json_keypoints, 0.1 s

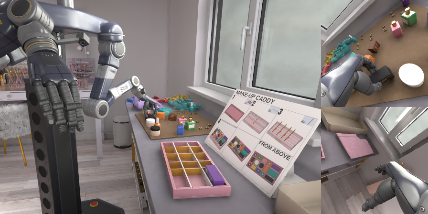R 401 -331 1013, 0 0 -100, 94 -34 0, 96, tips 15 -12 123, 21 106 124, 4 106 125, -13 107 122, -28 104 102. L 155 463 790, 0 0 -100, -58 -82 0, 32, tips 15 -23 125, 24 -70 125, 6 -70 126, -10 -40 66, -21 -39 59. Base. Camera 762 -610 1143, -43 87 -24, 89 45 2
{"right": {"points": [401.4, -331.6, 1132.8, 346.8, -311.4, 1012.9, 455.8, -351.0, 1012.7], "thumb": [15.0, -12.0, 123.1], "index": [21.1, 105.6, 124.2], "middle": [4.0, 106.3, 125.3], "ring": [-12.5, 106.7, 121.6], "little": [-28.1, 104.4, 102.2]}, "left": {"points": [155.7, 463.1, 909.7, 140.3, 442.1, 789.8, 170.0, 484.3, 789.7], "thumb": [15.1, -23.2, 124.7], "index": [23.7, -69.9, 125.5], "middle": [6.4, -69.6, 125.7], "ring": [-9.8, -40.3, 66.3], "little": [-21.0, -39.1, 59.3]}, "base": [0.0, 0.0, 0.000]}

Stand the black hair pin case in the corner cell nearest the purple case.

{"right": {"points": [401.2, -331.3, 1132.9, 346.6, -311.2, 1013.0, 455.6, -350.9, 1012.9]}, "left": {"points": [155.6, 463.1, 909.6, 145.3, 449.3, 789.7, 164.9, 477.0, 789.6], "thumb": [17.1, -47.2, 116.7], "index": [22.7, -59.9, 122.5], "middle": [5.4, -57.6, 120.7], "ring": [-9.9, -40.3, 63.3], "little": [-21.0, -39.1, 56.3]}, "base": [-0.2, 0.0, 0.000]}
